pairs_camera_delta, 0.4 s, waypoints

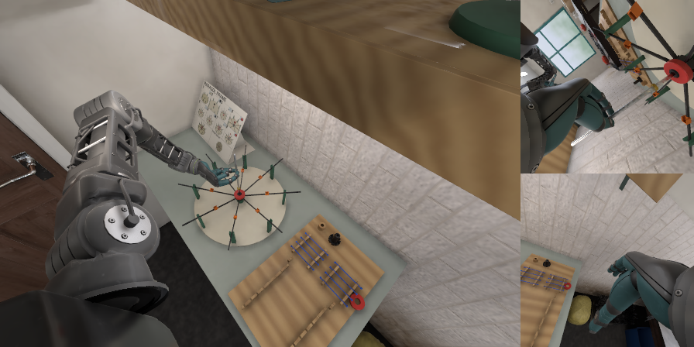R 204 245 238, 0 63 78, 92 -31 25, 96, tips 15 -12 123, 21 106 124, 4 106 125, -13 107 122. L -99 -2 824, 95 -23 22, -32 -78 54, 3, tips 15 -38 125, 23 -57 125, 6 -56 126, -10 -43 56. Base. Camera 1640, 0 -63 -78

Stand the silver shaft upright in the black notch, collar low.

R: position x=+0 y=+0 z=+0 | L: position x=+0 y=+1 z=+1 rotation rx=+0.1 ry=-0.6 rz=+0.4 grip=+11 thumb thumb_x=+0 thumb_y=+8 thumb_z=+0 index index_x=+0 index_y=-8 index_z=+0 middle middle_x=+0 middle_y=-8 middle_z=+0 ring ring_x=+0 ring_y=+0 ring_z=+1 | base forward=-1 left=+0 turn_left=+0.0
